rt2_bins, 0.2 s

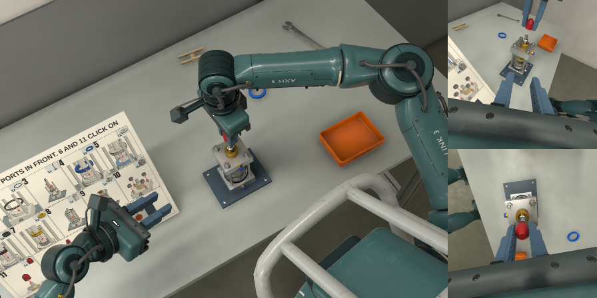R 491 -11 219, 1 1 -100, 99 11 1, 21. L 423 180 223, 30 -83 -47, -94 -34 0, 28. Base. Camera 43 138 1019, 46 -14 -88, -47 -88 -11

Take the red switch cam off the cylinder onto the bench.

0 132 109 127 127 128 102 254 128 128 128 128 128 128 189 128 128 128
